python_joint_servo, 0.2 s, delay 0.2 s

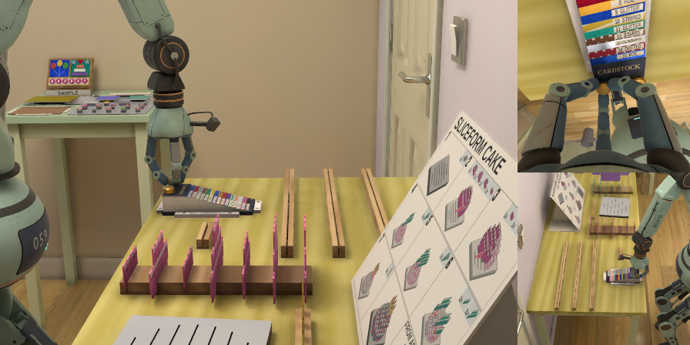R joints -22 15 135 -9 23 160, 295 126 56, 0 0 -100, -65 -76 0, 17, tips 0 -16 146, 14 8 145, -14 8 146. Torso joints 258. Base. Camera 543 -1264 463, -5 96 -27, 100 5 -2
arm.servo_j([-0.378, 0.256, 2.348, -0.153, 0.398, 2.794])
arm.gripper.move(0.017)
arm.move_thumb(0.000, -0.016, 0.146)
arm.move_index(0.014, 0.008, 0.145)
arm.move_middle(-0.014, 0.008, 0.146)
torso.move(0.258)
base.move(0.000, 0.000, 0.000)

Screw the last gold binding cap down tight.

arm.servo_j([-0.379, 0.249, 2.349, -0.151, 0.405, 2.833])
arm.move_thumb(0.000, -0.018, 0.146)
arm.move_index(0.014, 0.009, 0.146)
arm.move_middle(-0.015, 0.009, 0.146)
